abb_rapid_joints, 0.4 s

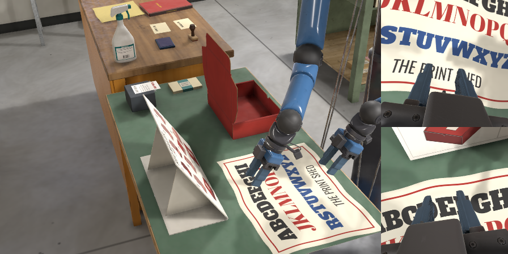R joints -24 18 68 -26 -72 59, 591 -87 87, 39 -27 -88, -50 -86 4, 40. L joints -25 -21 107 7 -52 -4, 384 54 82, 46 -32 -83, -46 -89 9, 40. Torso joints 816. Base. Camera 1543 666 1094, -56 -61 -55, -71 70 -6
T_ROB_R: MoveAbsJ [-24.4,18.0,67.6,-25.8,-71.6,59.2], vmax, fine, tool0;
T_ROB_R: g_MoveTo 39.7;
T_ROB_L: MoveAbsJ [-24.6,-21.4,107.0,7.1,-51.7,-3.9], vmax, fine, tool0;
T_ROB_L: g_MoveTo 40.3;
Set_torso [815.7];
Set_base [0.0,0.0,0.0];

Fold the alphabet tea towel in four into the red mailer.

T_ROB_R: MoveAbsJ [-24.4,17.9,67.8,-25.8,-71.7,59.2], vmax, fine, tool0;
Set_base [9.1,-1.8,0.9];
